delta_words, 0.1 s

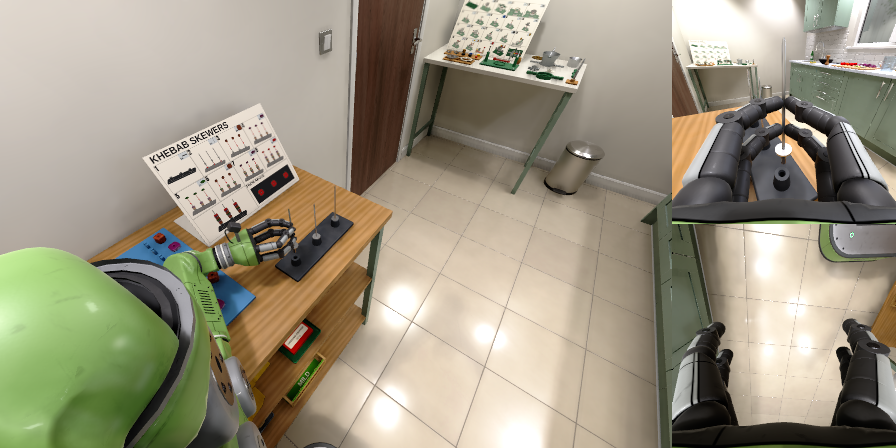R 546 749 6, 0 100 0, -88 0 48, 126, tips 18 -74 147, 18 74 147, -18 74 147, -18 -74 147. L -119 547 497, 89 0 45, 45 0 -89, 0, tips 18 7 147, 18 -9 146, -18 -8 147, -18 8 147. Base. Head 29 46. Camera 1549, 0 72 70, 100 0 0

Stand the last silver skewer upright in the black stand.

R right 0i500500500m500500500 L left 1 down 8 tipaway 0t500496498i500505498m500508497r500493497 B500500500 E499500
